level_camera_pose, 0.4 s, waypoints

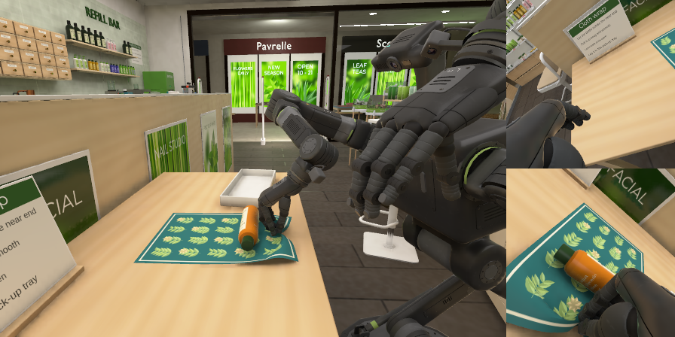R 49 334 636, 1 100 0, -100 1 6, 0, tips 15 38 126, 21 49 125, 4 48 126, -13 47 122, -28 49 109. L 169 112 291, 0 100 0, 98 0 19, 96, tips 15 12 123, 21 -106 124, 4 -106 125, -13 -107 122, -28 -104 102. Base. Camera 350, 0 26 96, 100 1 0
R512584409501600500400501506000t500500500i500500500m500500500r500500500l500500500 L542528323500600500598500519096t500500500i500500500m500500500r500500500l500500500 B500500500

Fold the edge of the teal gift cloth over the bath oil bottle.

R511580409500600500400500506000t502525489i498487495m500493496l500501500
